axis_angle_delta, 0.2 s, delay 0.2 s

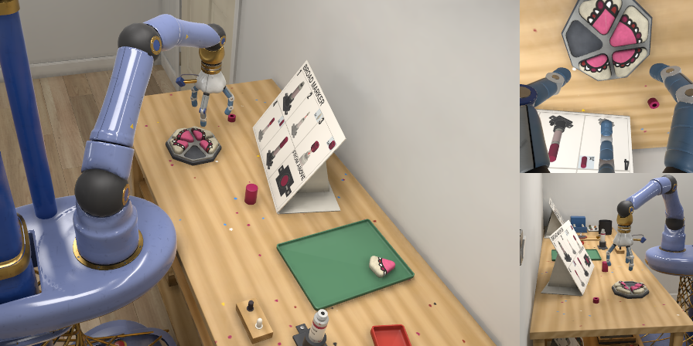R 451 402 135, 1 1 -100, 60 80 1, 104, tips 0 -57 147, 58 33 147, -49 29 147. Base. Camera -48 -885 1053, 37 68 -64, 91 -40 10

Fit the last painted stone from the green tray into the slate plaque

position: 1.7 -12.1 1.0; rotation: -0.45 0.37 -0.81 1.2; gripper: 10.0; thumb: 0.0 -0.1 0.0; index: -0.6 -0.3 0.0; middle: 0.0 0.0 0.0
